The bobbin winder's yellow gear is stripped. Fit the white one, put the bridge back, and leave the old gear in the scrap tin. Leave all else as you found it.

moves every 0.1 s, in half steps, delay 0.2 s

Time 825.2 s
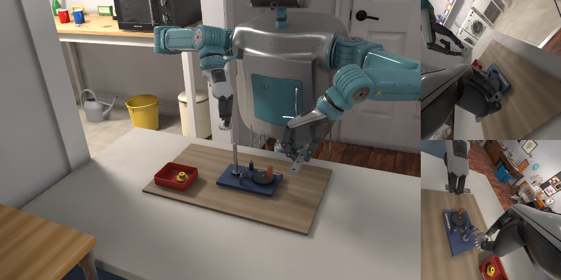C528 R505605476500600500514500401005t515532624i516559625m506545563e464571560 L548626457492598484589500455013t514469624i520442626m504441625e635592480

R543528455
R525570473498502501500
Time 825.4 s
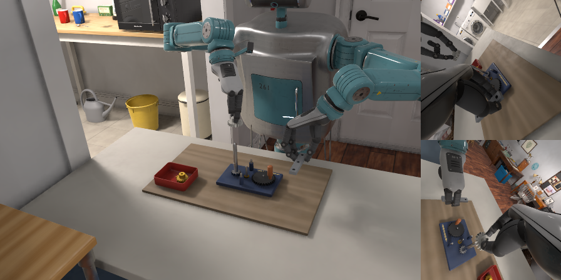C528 R511603470500600501513501401005t515532624i516559625m506545563e472570555 L548626457492598484589500455013t514469624i520442626m504441625e635592480

R508592492
R500596500
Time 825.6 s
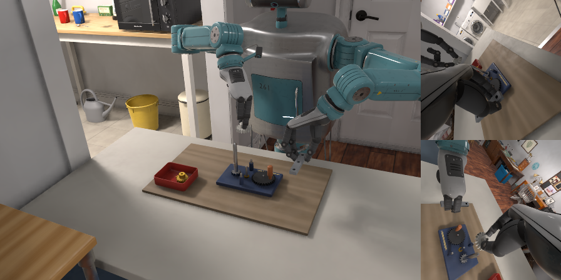C528 R514609466500600501512501401005t515532624i516559625m506545563e475573553 L548626457492598484589500455013t514469624i520442626m504441625e635592480

R498586501
R500566500
